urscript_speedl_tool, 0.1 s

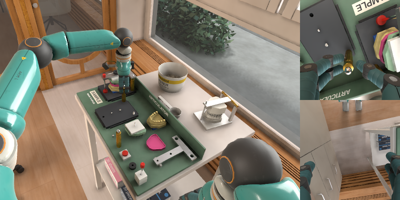R 145 472 161, 0 100 0, -41 0 91, 126, tips 0 -75 146, 12 74 147, -12 74 147. L -72 592 765, 0 100 1, -12 0 99, 22, tips 0 20 145, 12 -19 146, -12 -19 146. Camera 1553, 5 65 76, 100 -7 0

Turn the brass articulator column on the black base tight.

speedl(in_tool([0.000, 0.000, 0.000, 0.00, 0.00, 0.00]), a=5) # right
rq_move(0) # right
set_thumb([0.000, 0.000, 0.000]) # right
set_index([0.000, 0.000, 0.000]) # right
set_middle([0.000, 0.000, 0.000]) # right
speedl(in_tool([0.007, -0.004, -0.003, 0.07, -0.02, -2.20]), a=5) # left
rq_move(211) # left
set_thumb([0.000, 0.000, 0.000]) # left
set_index([0.000, 0.000, 0.000]) # left
set_middle([0.000, 0.000, 0.000]) # left
